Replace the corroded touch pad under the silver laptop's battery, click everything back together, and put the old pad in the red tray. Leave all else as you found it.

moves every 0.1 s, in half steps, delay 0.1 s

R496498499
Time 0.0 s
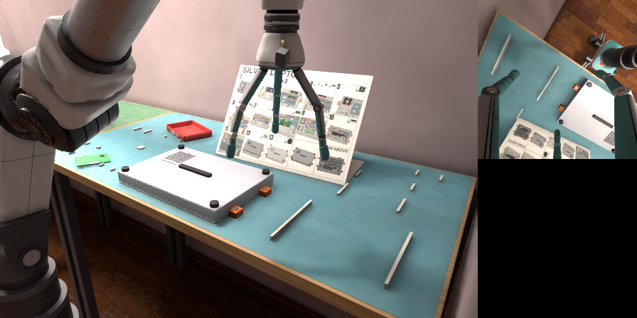C523 R517561404500600500418500557175t500404700i583548700m417548700e492475319

hold
hold
R498496501
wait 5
R496498501
R493500504t500506500i495497500m505497500
R490500509t500512500i490494500m510494500
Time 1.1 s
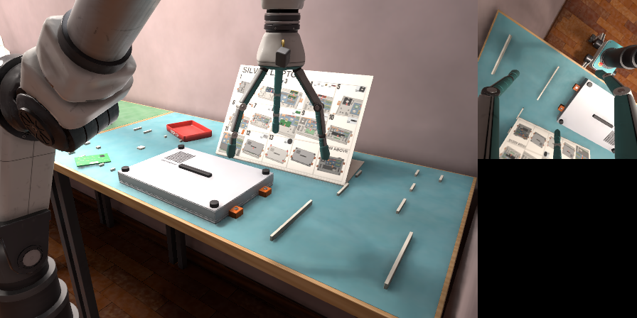C523 R517561404500600500418500557175t500405700i582547700m418547700e492475320

Rt500512500i490494500m510494500
Rt500511500i491495500m509495500
Rt500511500i490495500m510495500
Rt500511500i490495500m510495500
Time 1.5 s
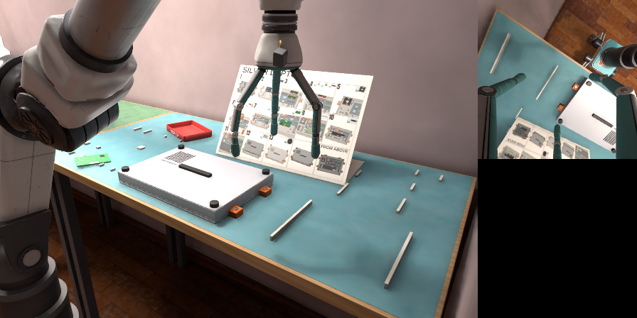C523 R517561405500600500418500557144t500422700i568540700m432540700e492475320

Rt500511500i491495500m509495500
Rt500511500i491494500m509494500
Rt500511500i491494500m509494500
R496496499t500511500i490494500m509494500
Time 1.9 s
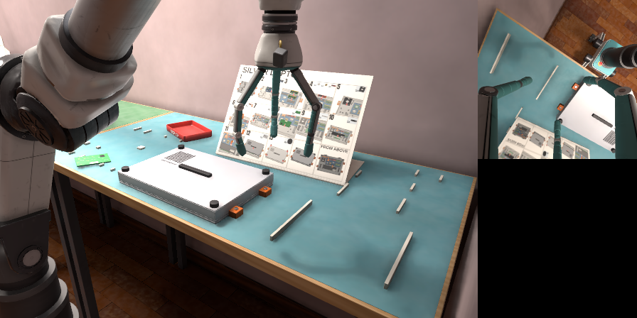C523 R517561405500600500418500557116t500437700i556532700m444532700e492475320

R494494500t500511500i490495500m510494500
Rt500511500i490494500m510495500
Rt500511500i490494500m510495500
Rt500512496i490494500m510494500
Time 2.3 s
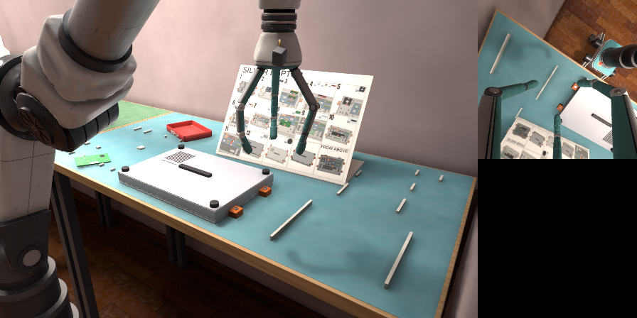C523 R516561405500600500418500557087t500451700i544525700m456526700e492475320

Rt500512486i490494490m510494491
Rt500512476i490494480m510494481
Rt500512473i490494470m510494471
Rt500511482i491495478m509495477
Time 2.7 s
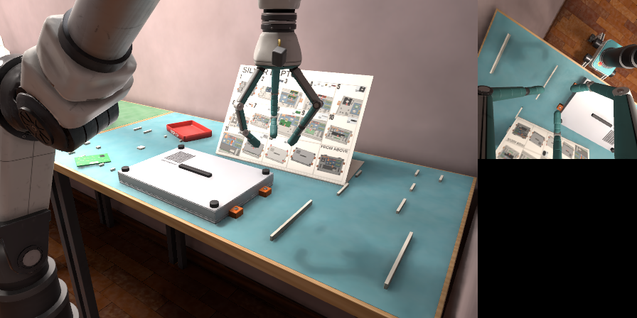C523 R516561405500600500418500557052t500468675i529516679m471517680e492475320

R498500499t500510492i491495488m509495487
R497504497503500503500i492495497m509495496e511524487
R497508497505500505500t500505500i495497499m505497499e517540479
R498512494508498506500t500502499i498499499m502499499e524554473
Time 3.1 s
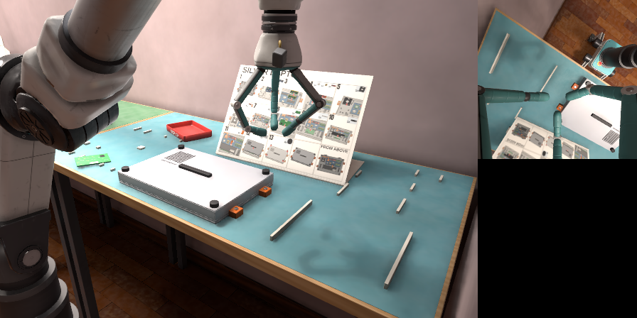C523 R516561405498600501418498557030t500478667i519510668m482511667e493477319

R497516497508498508500t500508496i492495496m508495496e527562470
R496520499509496510500t500502499i498499499m502499499e534574470
R492526502509494512500t500505498i493496497m507496497e538586473
R489530507512492513500t500496503i503502503m496502503e542596479
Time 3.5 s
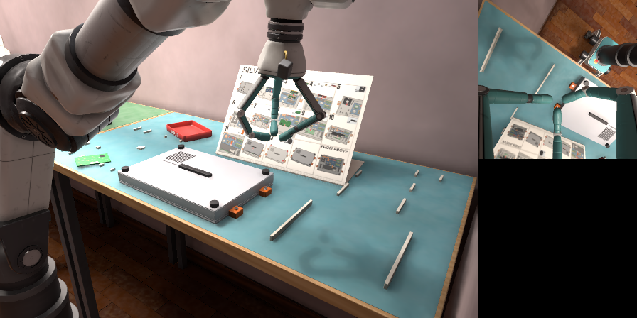C523 R515565405492599507417490555020t500483665i514508665m486508665e498489314

R485534514512488515500i503502502m497502502e547606483
R481536524512486515500e550610495
R478538533510482516500e556616510
R472538543510478514500e558620524
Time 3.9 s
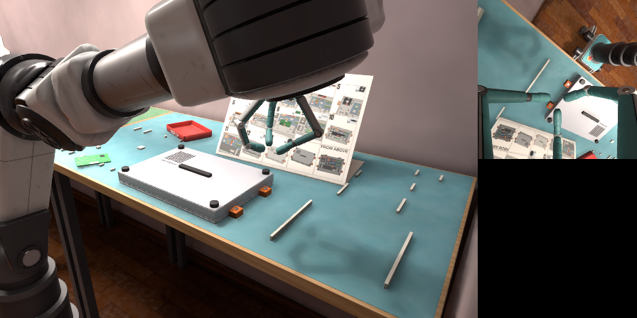C523 R512572409482598513414478547026t500480668i517510667m483510667e507507312

R466536552509474512500e560620540
R459532563511470510500e560614555
R455528572508468508500
R449520580508464506500e559594590
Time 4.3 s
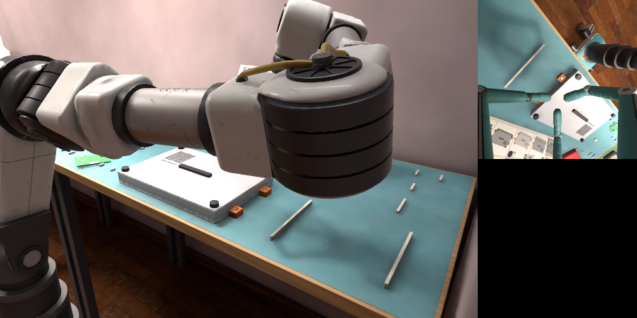C523 R506578419473595515410470530026t500480668i517510667m483510667e518529322

R445516583507462502500e554580602
R442508586506460498500e548562611
R439500584505458495500e543546623
R439492584502458491500e537532627
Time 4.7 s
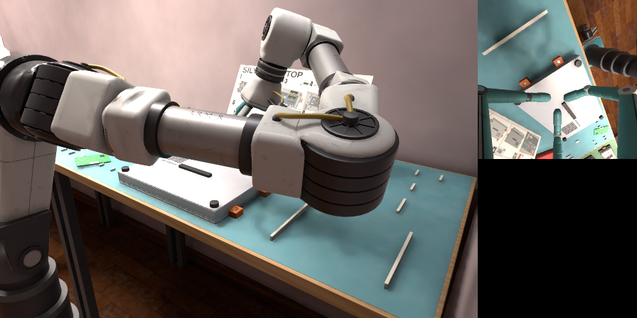C523 R496580433469595511405469507026t500480668i517510667m483510667e527541343

R438488580501458487500e530518631
R439484574502460483500e521506629
R440480570501460481500e514492625
R444478562501464479500e506480618
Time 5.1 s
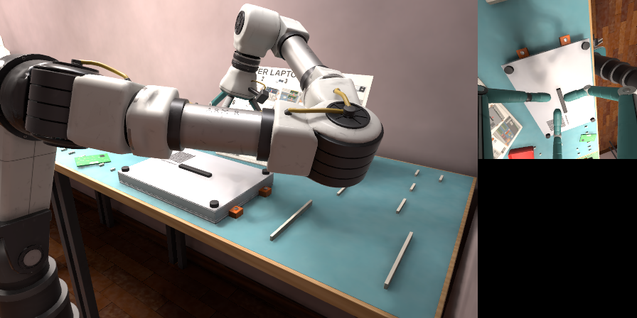C523 R487578446476597505404477483026t500480668i517510667m483510667e532543367

R448476555500466477500e500472612
R453476548500470477500e497470598
R457476542501474479500e492468587
R464478534499478480500e491468575
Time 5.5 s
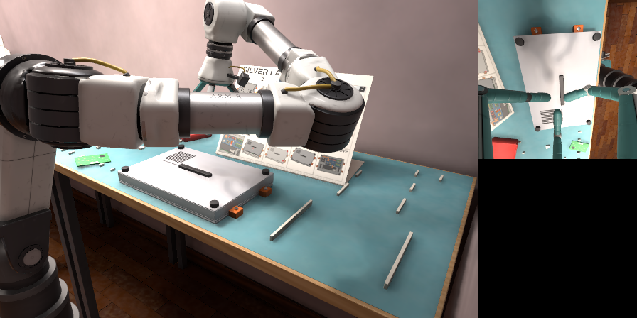C523 R479575455488599501407490465026t500480668i517510667m483510667e532538387

R468480529499482482500e490472563
R475482521500484485500e489474546
R481486515501488489500
R486488510500492492500
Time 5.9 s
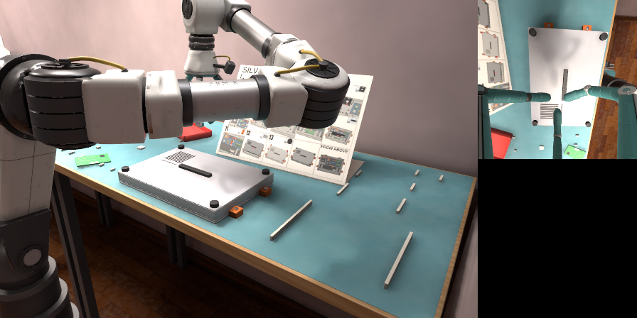C523 R476572460498600500411498455026t500480668i517510667m483510667e530533397

hold
hold
hold
hold
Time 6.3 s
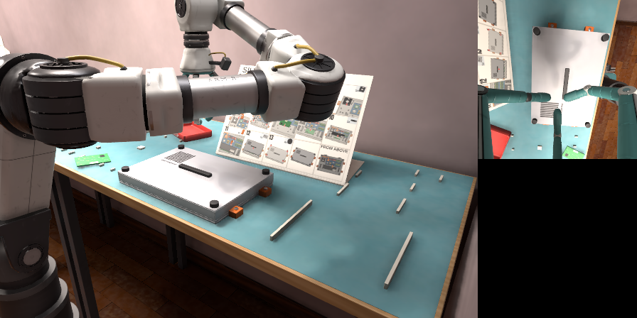C523 R475571460500600500411500454026t500480668i517510667m483510667e529532399

B497504500
B490513500
B481525500
B472536500
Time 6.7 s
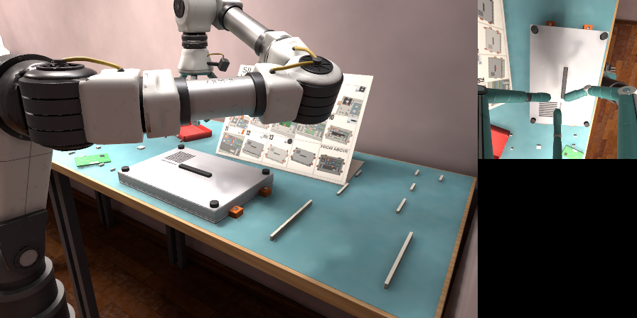C523 R470572459499600500411499454026t500480668i517510667m483510667e522532399

B466544500
B464546500
R494498502 B466544500
B470537500
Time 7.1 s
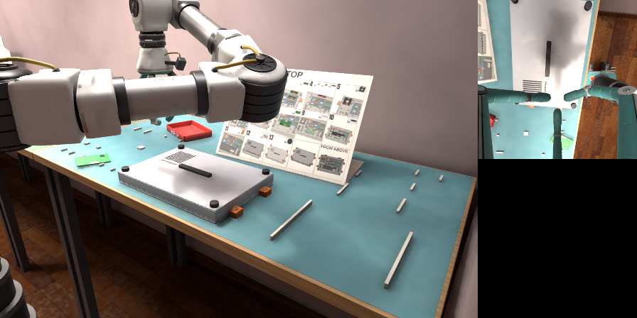C523 R443571459500600500411500454026t500480668i517510667m483510667e498532399

B477527500
B486516500
hold
hold
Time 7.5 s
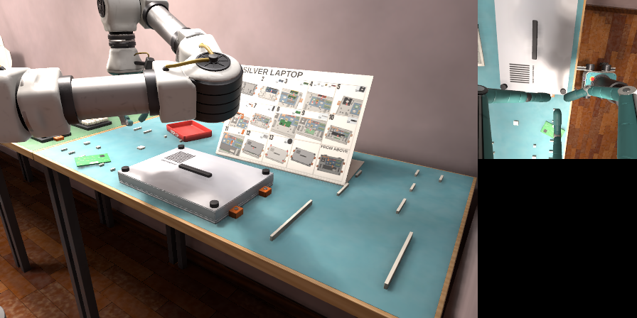C523 R433571458500600500411500454026t500480668i517510667m483510667e488532395

hold
hold
hold
hold
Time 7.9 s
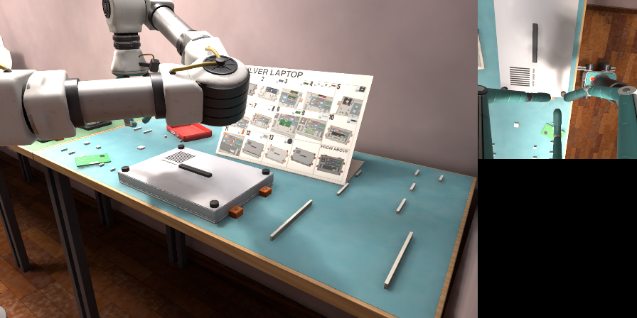C523 R435571457500600500411500454026t500480668i517510667m483510667e489532396

hold
hold
hold
hold
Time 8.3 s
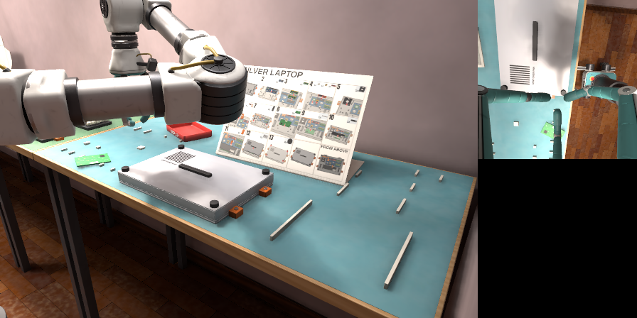C523 R434571458500600500411500454026t500480668i517510667m483510667e488532397

R494508500500490500500e503496489
R487522499500480500500e504488484
R479542499500462500500e504484482
R473560499500446500500e504482482
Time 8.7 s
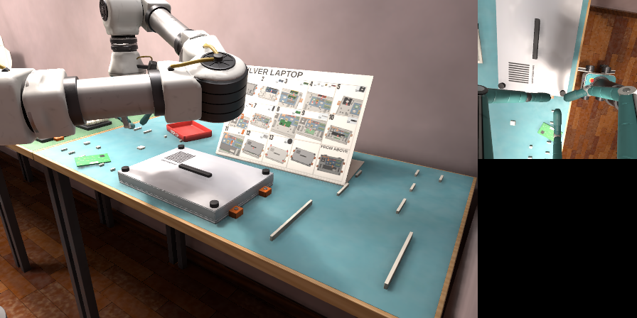C523 R433575458500600500417500445026t500480668i517510667m483510667e488530396

R469574500500432500500e503492489
R467580500500428500500e501512498
R469576500500434500500
R473568499502444501500
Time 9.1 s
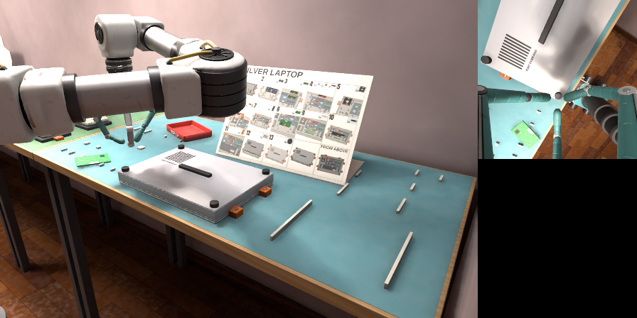C523 R428588458500600499445500416026t500480668i517510667m483510667e488530396

R481552499502462499500
R489538499502478499500
R494526500500490500500
R494522500
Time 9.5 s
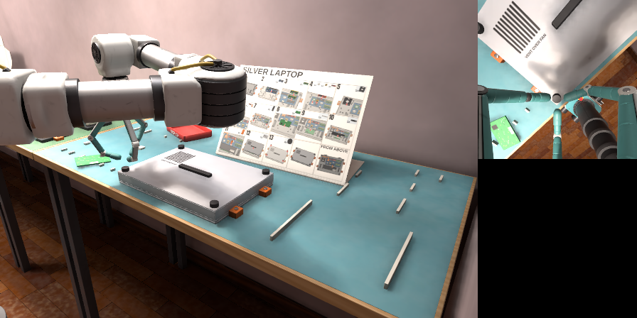C523 R426597458500600500461500408026t500480668i517510667m483510667e488535397

R496516499
R498510499
R498504501
hold
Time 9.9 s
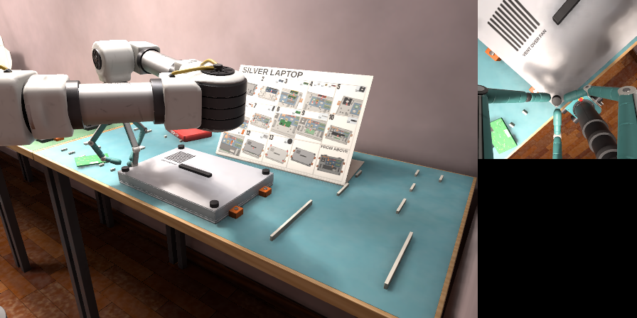C523 R426599458500600500462500408026t500480668i517510667m483510667e488536396

hold
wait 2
R494500502
R492500502
R489502505
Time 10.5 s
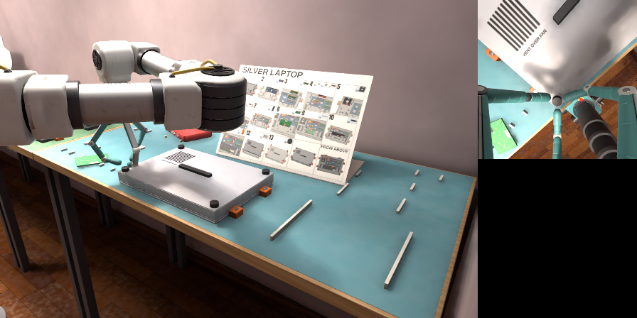C523 R425599458500600500462500408026t500480668i517510667m483510667e488536397

R489504505
R491506504
R494508502
R496510501
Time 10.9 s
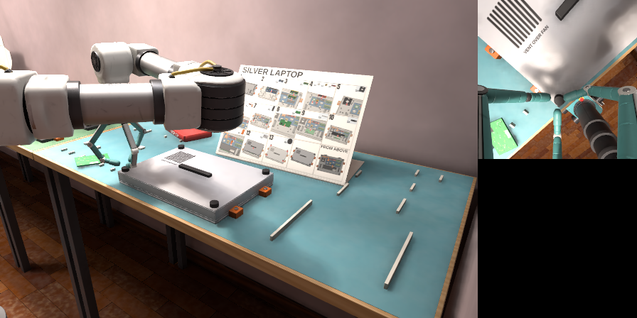C523 R424601459500600500462500408026t500480668i517510667m483510667e488537398

R496512499
R496512499
R498510499
R498510501
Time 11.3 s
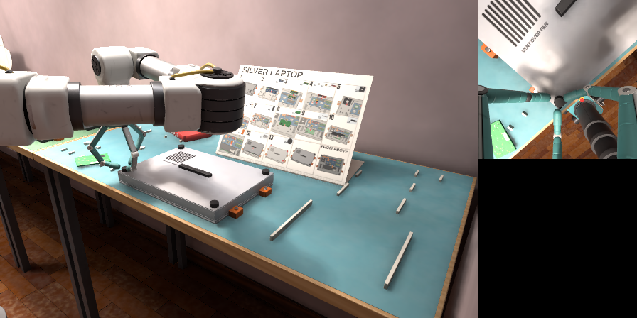C523 R424603459500600500462500408026t500480668i517510667m483510667e488538398

R498510501
R498510501
R498510499
R496496499
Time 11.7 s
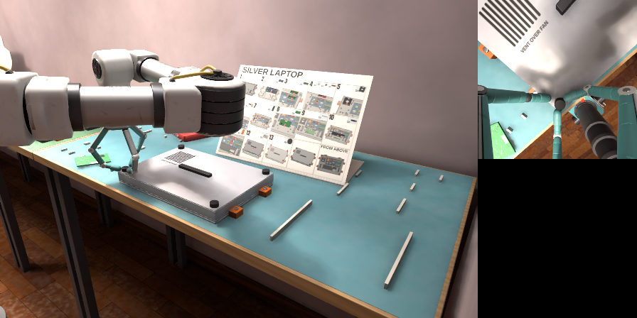C523 R424604459500600500461500408026t500481666i517510667m483510667e488539398

hold
Rt500499502
hold
R498498499t500499501
hold
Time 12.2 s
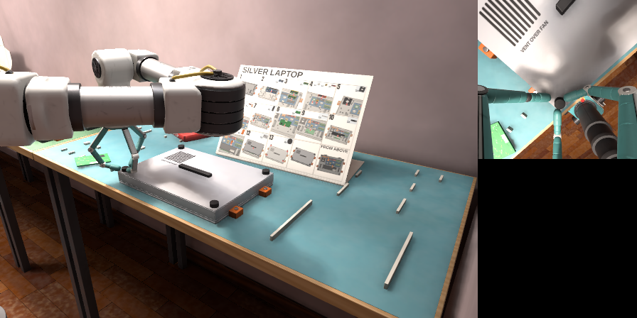C523 R424604459500600500462500408026t500480668i517510667m483510667e488539398

hold
R495498495
R494500493
R494500491
R494502493
R495504495
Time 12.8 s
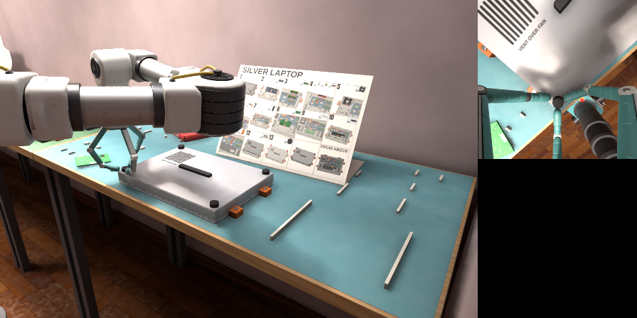C523 R424604458500600500462500408027t500480668i517510667m483510667e488539398

R496506499
R498506499
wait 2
Rt500504501i496498500m504498500
hold
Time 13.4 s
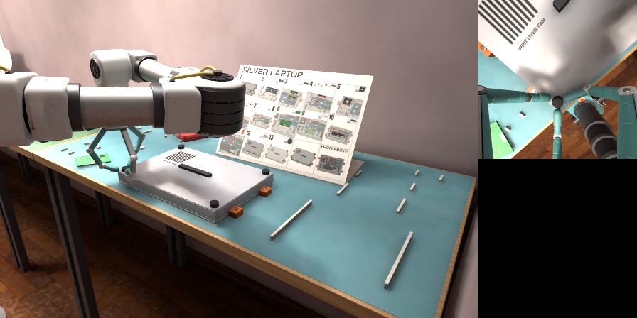C523 R424604458500600501462501408025t500481667i516509667m484510667e488539398

Rt500504501i496498500m504498500
Rt500504501i500500501m504497500
Rt500499501
Rt500498501i501500500m500500501
Rt500505497i492495496m507496496
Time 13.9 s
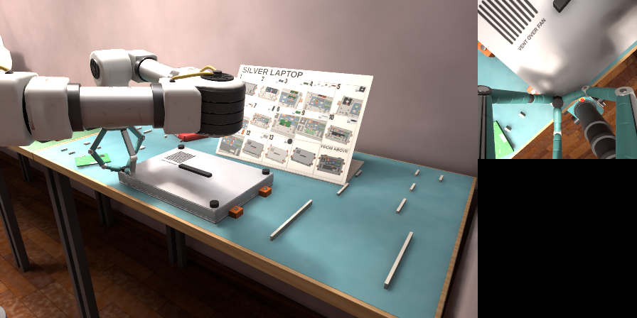C523 R424604458500600500462500408017t500485666i514508667m488507667e488539398

Rt500513493i484491491m514492491
Rt500519488i478488485m521488485
Rt500517489i480488486m520489486
Rt500517490m520489487
Rt500516491
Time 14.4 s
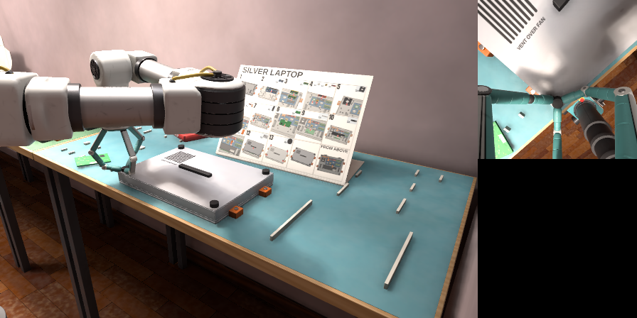C523 R424605458500600500462500408014t500487665i513508666m490506666e488539398

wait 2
R498498499
R499494498
R499488498
R499484498
R499482498
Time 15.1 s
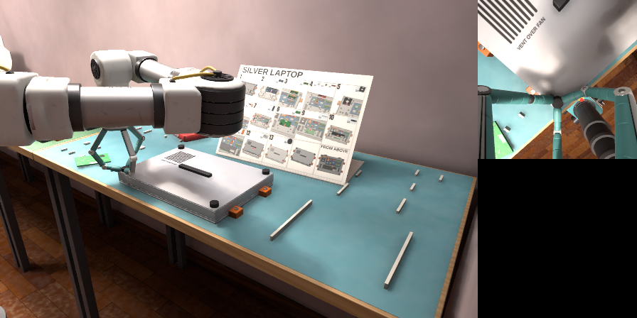C523 R424604458500600499462499408014t500487665i512508667m489506667e488539398

R501480498
hold
hold
Rt500513493i480486486
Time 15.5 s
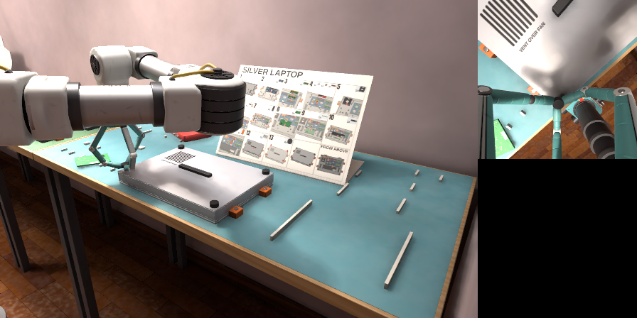C523 R424602458500600500462500408012t500488664i512508666m490505666e488538397

hold
hold
R495490505t500510495i484489490m516493489
R493484512500502500500t500508497i487490492m514495491
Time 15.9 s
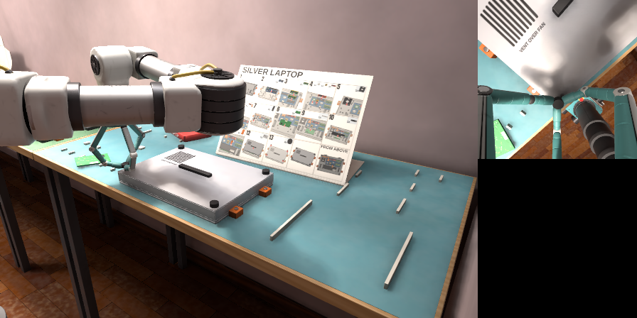C523 R424602458500600500462500408012t500488664i512508666m490505666e488538398

R488478534500512500500t500506499i489491494m512496493
R484476558500526500500t500505498i490493494m510496494
R479480584500546500500t500505498i490495495m507497496
R475486602500566500500i490496495m506497497
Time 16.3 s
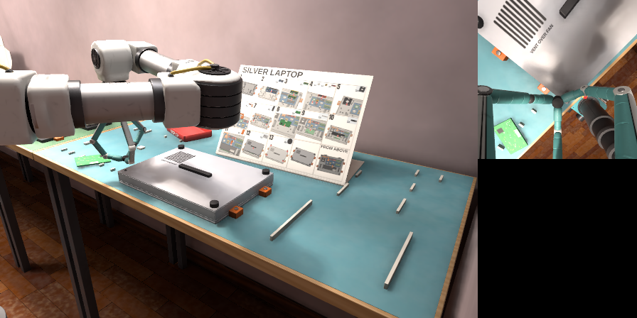C523 R422598467500600500449500414013t500486666i514506667m491506665e485536406

R473494609500578500500t500505498i491496495
R473500609501582498500m506498497
R475516602501572498500t500504498i492495495m506498497
R478532589502560499500
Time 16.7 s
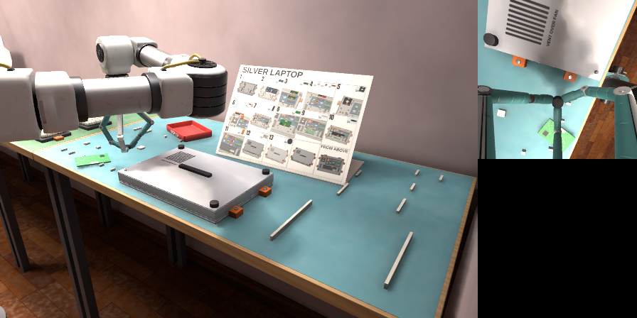C523 R418598485500600499416500446014t500486666i513507667m490506666e477536421

R483552569502538499500m505497497
R488562549502520499500
R491560529
R493548514
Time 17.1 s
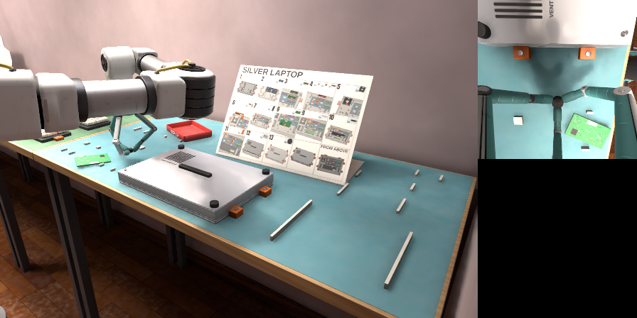C523 R416608496500600499408500461014t500486666i513507667m490506666e472541428

R497530505
R498518501
hold
Ri493496496m505498498
